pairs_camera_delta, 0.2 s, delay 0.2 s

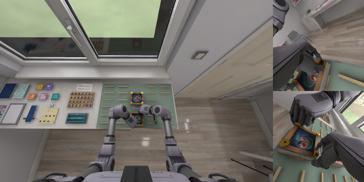R 58 196 834, -4 35 93, -96 -28 7, 22, tips 17 19 125, 22 68 126, 5 44 74, -11 40 66, -27 37 59. L -45 289 796, 3 39 92, -69 -66 30, 6, tips 14 -32 124, 22 -62 125, 5 -45 64, -12 -43 57, -28 -40 52. Base. Head 0 69. Camera 923, 0 -36 -93

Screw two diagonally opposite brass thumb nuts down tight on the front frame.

R: position x=-3 y=-1 z=+0 rotation rx=-0.2 ry=-18.0 rz=-45.7 grip=-7 thumb thumb_x=-2 thumb_y=+7 thumb_z=-1 index index_x=+0 index_y=+0 index_z=+0 middle middle_x=+0 middle_y=+0 middle_z=+0 ring ring_x=+0 ring_y=+0 ring_z=+0 little little_x=+0 little_y=+0 little_z=-1 | L: position x=-2 y=+1 z=+0 rotation rx=-0.1 ry=-0.3 rz=-0.2 grip=-6 thumb thumb_x=+3 thumb_y=-7 thumb_z=-1 index index_x=-1 index_y=+7 index_z=-2 middle middle_x=+0 middle_y=+0 middle_z=-1 ring ring_x=+0 ring_y=+0 ring_z=+0 little little_x=+0 little_y=+0 little_z=+0 | base forward=+0 left=+0 turn_left=+0.0 | head pan=-0.1 tilt=+0.0
